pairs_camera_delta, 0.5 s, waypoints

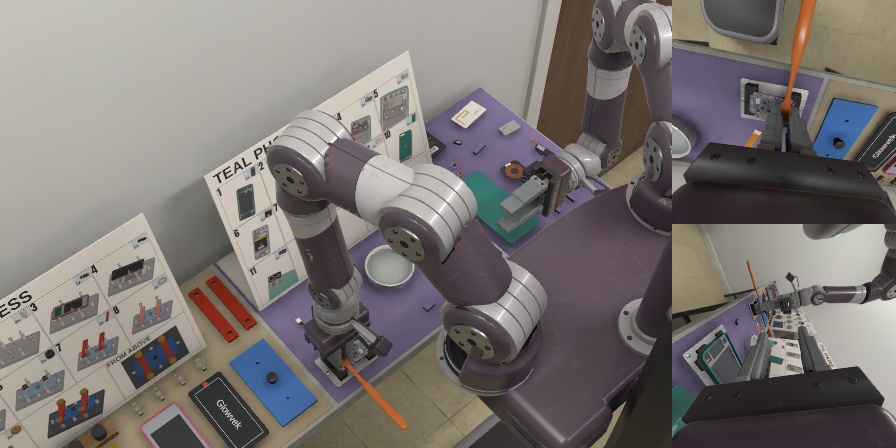R 289 -14 1562, -77 54 -34, -5 -59 -81, 40. L 5 214 1530, 3 58 81, -77 53 -35, 12. Base. Camera 1401, -4 -59 -81

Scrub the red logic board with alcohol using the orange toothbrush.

R: position x=+0 y=+0 z=+0 | L: position x=+6 y=+13 z=-7 rotation rx=-0.2 ry=+0.1 rz=+0.0 grip=-12 | base forward=+0 left=+0 turn_left=+0.0
